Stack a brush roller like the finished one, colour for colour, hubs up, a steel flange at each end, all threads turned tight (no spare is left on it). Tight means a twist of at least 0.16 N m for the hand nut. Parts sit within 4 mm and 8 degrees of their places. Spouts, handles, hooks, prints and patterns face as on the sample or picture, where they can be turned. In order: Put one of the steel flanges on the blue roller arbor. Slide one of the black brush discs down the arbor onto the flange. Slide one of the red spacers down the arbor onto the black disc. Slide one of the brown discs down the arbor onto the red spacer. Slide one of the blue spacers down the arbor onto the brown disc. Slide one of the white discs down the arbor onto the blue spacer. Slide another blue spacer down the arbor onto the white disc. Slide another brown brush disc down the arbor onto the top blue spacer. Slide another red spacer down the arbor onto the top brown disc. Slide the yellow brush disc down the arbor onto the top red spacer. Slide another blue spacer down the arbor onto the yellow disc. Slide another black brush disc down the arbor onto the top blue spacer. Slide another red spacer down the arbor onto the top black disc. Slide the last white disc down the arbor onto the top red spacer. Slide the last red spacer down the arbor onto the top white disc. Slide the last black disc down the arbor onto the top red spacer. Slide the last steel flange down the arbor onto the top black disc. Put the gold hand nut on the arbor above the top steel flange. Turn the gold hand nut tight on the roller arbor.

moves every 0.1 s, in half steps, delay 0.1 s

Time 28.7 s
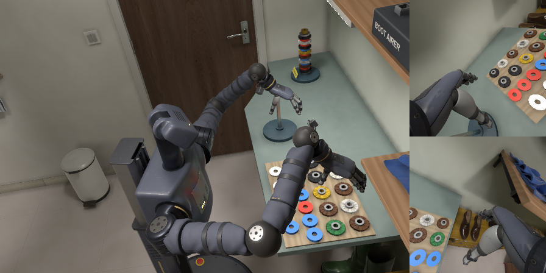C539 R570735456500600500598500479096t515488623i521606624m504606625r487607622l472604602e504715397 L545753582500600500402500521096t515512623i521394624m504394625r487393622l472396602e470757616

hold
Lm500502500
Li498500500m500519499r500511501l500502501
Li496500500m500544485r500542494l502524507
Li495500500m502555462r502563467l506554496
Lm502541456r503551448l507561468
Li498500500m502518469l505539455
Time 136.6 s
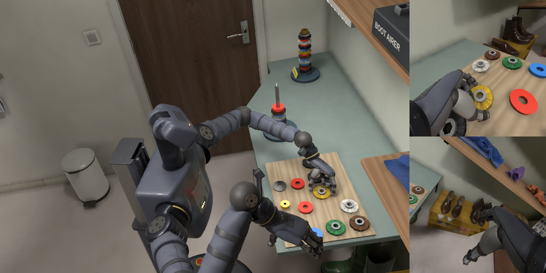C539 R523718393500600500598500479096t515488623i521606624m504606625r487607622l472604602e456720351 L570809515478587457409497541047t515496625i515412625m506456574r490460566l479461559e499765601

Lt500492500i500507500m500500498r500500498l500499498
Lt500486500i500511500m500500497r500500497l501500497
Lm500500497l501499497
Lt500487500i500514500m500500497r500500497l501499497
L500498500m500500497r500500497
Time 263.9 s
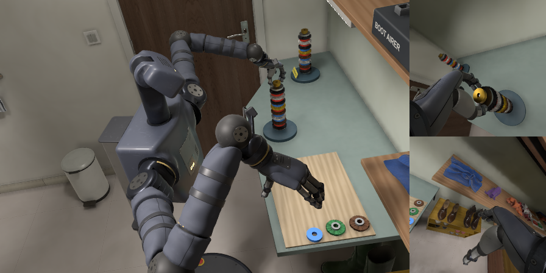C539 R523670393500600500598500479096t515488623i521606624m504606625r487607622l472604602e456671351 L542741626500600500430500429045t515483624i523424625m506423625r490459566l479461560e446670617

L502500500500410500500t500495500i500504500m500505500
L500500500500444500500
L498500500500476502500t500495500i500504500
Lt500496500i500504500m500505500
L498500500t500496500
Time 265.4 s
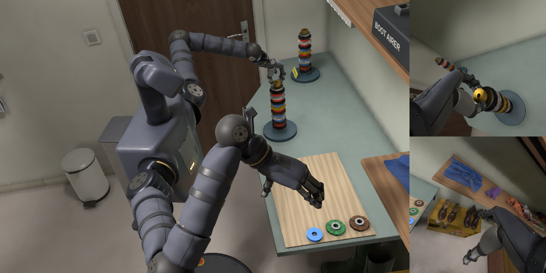C539 R523670393500600500598500479096t515488623i521606624m504606625r487607622l472604602e456671351 L542741626499600500415499448029t515475624i524431625m506431625r490459560l479460555e445669616

L500500500500566498500r500499497l500500498
L500500500500564500500e489540509
L500500500500568500500e495564514
L502500500500570500500r500499498l500499499
L502500500500576500500
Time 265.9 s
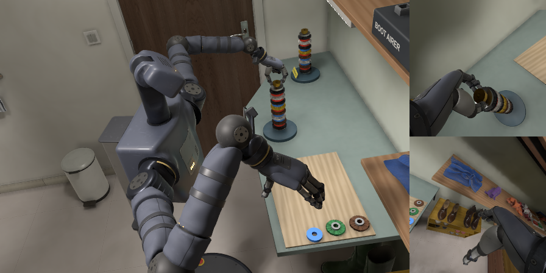C539 R523670393500600500598500479096t515488623i521606624m504606625r487607622l472604602e456671351 L542741626500600500400500507029t516475624i524431625m506431625r490459557l479460553e441675617

L502500498502588500500
L500500498502598500500r499499499l500499499
L500500498500604500500
L500500498500608500500
L500500498500610500500
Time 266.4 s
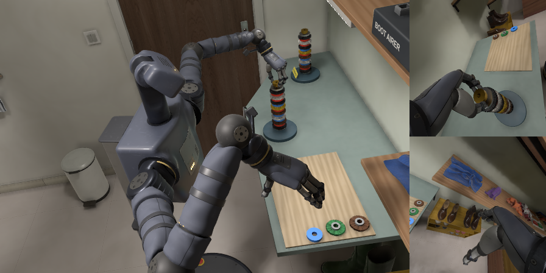C539 R523670393500600500598500479096t515488623i521606624m504606625r487607622l472604602e456671351 L542741626501600500440501580029t516475624i524431625m506431625r490457556l478459551e455687620

L500500498502610502500
L500502498502610502500
L500500498502598502500
L500500498502560502500
L498500498502522502500
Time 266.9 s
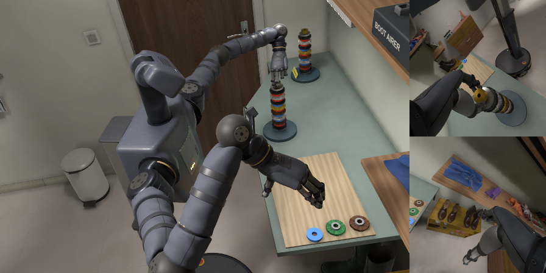C539 R523670393500600500598500479096t515488623i521606624m504606625r487607622l472604602e456671351 L543741626501600499528500596029t517475624i524431625m506431625r490457556l478459551e483692614

hold
hold
L498500498502496502500t500480495i498509498m500509498
L500500498502494502500t500494499i500503499m500503499
L500500500500494500500t500501500i500499500m500499500
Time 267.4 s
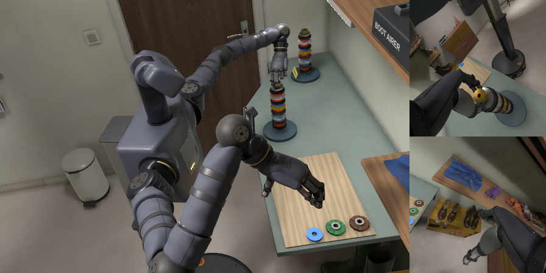C539 R523670393500600500598500479096t515488623i521606624m504606625r487607622l472604602e456671351 L542741626500600500531500595030t516476624i524431625m506431625r490457556l478459551e485692614

L500500500500492500500t501502500i500497500m500498500
L500500500502492500500t500503500i500496500m500497500
L498502500502486500500t500504500i500496500m500496500
L498502500500454500500t499505500i500495500m500495500r500501502l501502503
L498500500500420500500m500496500r500502506l501502506
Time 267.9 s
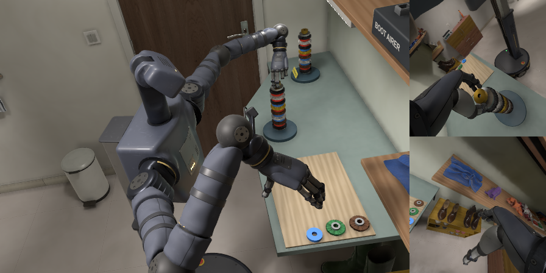C539 R523670393500600500598500479096t515488623i521606624m504606625r487607622l472604602e456671351 L543742625500600500519500598039t516481624i524426625m506427625r490457556l478459551e483692614

L496498502500402500500t499502500r500501504l500501504
L496498502500398500500r500501506l500500502e392484520
L498498500500396498500m500499500r500501505l500500502
L500500498498396498500e397486506
L500500500498398498500
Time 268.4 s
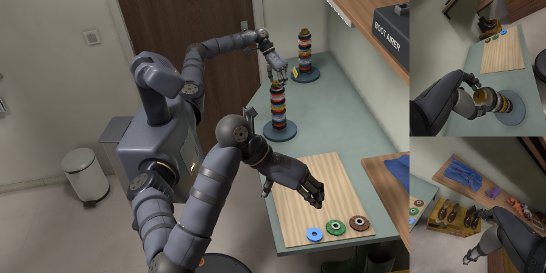C539 R523670393500600500598500479096t515488623i521606624m504606625r487607622l472604602e456671351 L542741626499600501435499576045t515484624i524423625m506423625r490460564l478461557e459688619

L500500500500400498500r500500501l501500502
L498500500500410498500
L500498498500420498500
L502498498500426498500
L502498498500432500500
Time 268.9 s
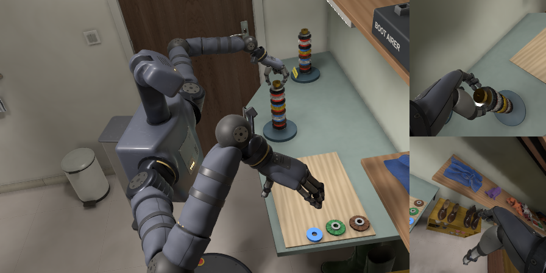C539 R523670393500600500598500479096t515488623i521606624m504606625r487607622l472604602e456671351 L542741626500600500400500503045t515484624i524423625m506423625r490460566l479461559e442679618

L500500498500434500500e503472494
L500502498500432500500
L500500502500426500500e516506504
L502498502500420498500
L502498500500412498500
